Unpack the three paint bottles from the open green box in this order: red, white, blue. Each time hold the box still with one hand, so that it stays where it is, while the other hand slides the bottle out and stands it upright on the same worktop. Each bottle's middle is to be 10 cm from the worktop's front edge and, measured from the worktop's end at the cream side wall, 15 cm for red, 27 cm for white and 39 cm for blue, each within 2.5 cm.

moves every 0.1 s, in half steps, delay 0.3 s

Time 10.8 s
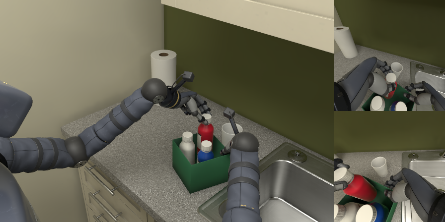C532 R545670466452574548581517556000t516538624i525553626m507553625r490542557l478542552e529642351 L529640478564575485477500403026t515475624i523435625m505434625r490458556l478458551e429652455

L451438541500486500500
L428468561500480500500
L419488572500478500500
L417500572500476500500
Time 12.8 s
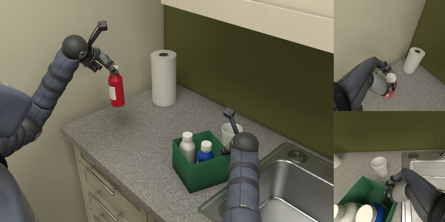C532 R545670466452574547581517556000t516538624i525553626m507553626r490542557l478542552e529642351 L446623522557577529547499412026t514475624i523435625m505434625r490457556l478458551e381651469

L467582511499496501500e448542460
L475584508e458542459
L478582509e463540458
L484572506e470534463
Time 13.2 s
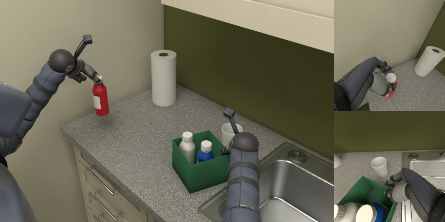C532 R545670466452574547581517556000t516538624i525553626m507553626r490542557l478542552e529642351 L434638525555577533552500415025t514475624i523435625m505434625r490457556l478458551e368659462

L490554504e480524472
L496534501e490516482
L500520500e495510491
L501510499
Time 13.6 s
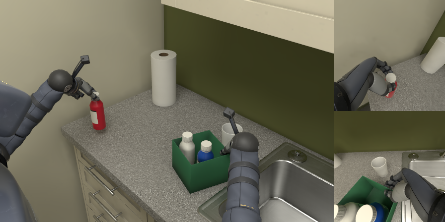C532 R545670466452574547581517556000t516538624i525553626m507553626r490542557l478542552e529642351 L430655527554577533553499415025t514475624i523435625m505434625r490457556l478458551e361666454

hold
Lt503479494i499510497
hold
hold
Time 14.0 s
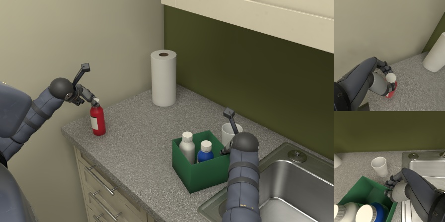C532 R545670466452574547581517556000t516538624i525553626m507553626r490542557l478542552e529642351 L430659527554577533553499415025t514475624i523435625m505434625r490457556l478458551e361667453

L499500499t503483496i499508498m500509497
L499502499t501493499i500503499m500503499
L500502500501500499500t500501500i500499500m500499500
Lt499502500i500498500m500498500
